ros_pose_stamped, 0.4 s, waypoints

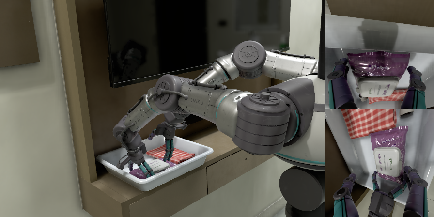R 445 67 824, 50 9 -86, -87 6 -50, 79, tips 0 -46 96, 8 45 97, -8 45 97. L 461 128 750, 9 -27 -96, 100 3 9, 83, tips 0 53 94, 8 -56 93, -8 -56 93. Camera -283 660 1206, 73 -62 -27, -66 -75 -6
right_pose: {position: {x: 0.4448, y: 0.0668, z: 0.8237}, orientation: {x: -0.671, y: 0.693, z: -0.148, w: 0.218}}
right_gripper: {position: 0.0793}
right_thumb: {thumb_x: 0.0000, thumb_y: -0.0460, thumb_z: 0.0961}
right_index: {index_x: 0.0076, index_y: 0.0446, index_z: 0.0969}
right_middle: {middle_x: -0.0076, middle_y: 0.0446, middle_z: 0.0969}
left_pose: {position: {x: 0.4613, y: 0.1277, z: 0.7497}, orientation: {x: 0.695, y: 0.704, z: -0.066, w: 0.129}}
left_gripper: {position: 0.0832}
left_thumb: {thumb_x: 0.0000, thumb_y: 0.0527, thumb_z: 0.0937}
left_index: {index_x: 0.0076, index_y: -0.0557, index_z: 0.0929}
left_middle: {middle_x: -0.0076, middle_y: -0.0557, middle_z: 0.0929}

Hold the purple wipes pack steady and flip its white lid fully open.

right_pose: {position: {x: 0.4446, y: 0.0669, z: 0.8240}, orientation: {x: -0.671, y: 0.693, z: -0.148, w: 0.218}}
right_thumb: {thumb_x: 0.0000, thumb_y: -0.0459, thumb_z: 0.0962}
right_index: {index_x: 0.0076, index_y: 0.0449, index_z: 0.0968}
right_middle: {middle_x: -0.0076, middle_y: 0.0449, middle_z: 0.0968}
left_pose: {position: {x: 0.4615, y: 0.1275, z: 0.7500}, orientation: {x: 0.695, y: 0.704, z: -0.066, w: 0.129}}
left_gripper: {position: 0.0560}
left_thumb: {thumb_x: 0.0000, thumb_y: 0.0226, thumb_z: 0.0991}
left_index: {index_x: 0.0076, index_y: -0.0311, index_z: 0.1002}
left_middle: {middle_x: -0.0076, middle_y: -0.0314, middle_z: 0.0999}
